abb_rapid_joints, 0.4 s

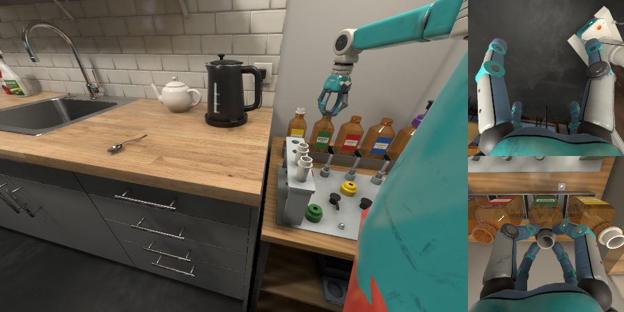R joints 6 83 -12 57 88 -80 -14, 297 -759 209, 0 -1 -100, 96 -28 1, 31, tips 0 -22 123, 22 0 123, 0 22 123, -22 0 123. L joints 66 59 -59 89 -95 92 -48, 507 315 290, 0 0 -100, 0 -100 0, 126, tips 0 73 123, 73 0 123, 0 -73 123, -73 0 123. Torso joints 557. Base. Head -47 33. Camera 137 -65 411, 57 -61 -54, -73 -68 0
T_ROB_R: MoveAbsJ [5.7,82.8,-12.2,57.0,87.6,-79.9,-13.9], vmax, fine, tool0;
T_ROB_R: g_MoveTo 30.8;
T_ROB_R: Set_thumb [0.0,-21.8,122.9];
T_ROB_R: Set_index [21.5,0.0,122.5];
T_ROB_R: Set_middle [0.0,22.4,122.9];
T_ROB_R: Set_ring [-21.9,0.0,122.9];
T_ROB_L: MoveAbsJ [66.1,59.1,-59.1,89.0,-95.4,92.0,-48.1], vmax, fine, tool0;
T_ROB_L: g_MoveTo 126.1;
T_ROB_L: Set_thumb [0.0,72.7,123.1];
T_ROB_L: Set_index [72.8,0.0,123.1];
T_ROB_L: Set_middle [0.0,-72.8,123.1];
T_ROB_L: Set_ring [-72.8,0.0,123.1];
Set_torso [556.5];
Set_base [0.0,0.0,0.0];
Set_head [-47.1,33.0];

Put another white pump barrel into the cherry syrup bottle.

T_ROB_R: MoveAbsJ [4.9,84.1,-11.3,58.2,88.4,-80.7,-13.3], vmax, fine, tool0;
T_ROB_R: g_MoveTo 34.6;
T_ROB_R: Set_thumb [0.0,-23.8,122.9];
T_ROB_R: Set_index [24.1,0.0,122.5];
T_ROB_R: Set_middle [0.0,23.6,123.0];
T_ROB_R: Set_ring [-23.8,0.0,122.9];
T_ROB_L: MoveAbsJ [66.0,59.1,-59.0,89.1,-95.4,92.0,-48.1], vmax, fine, tool0;
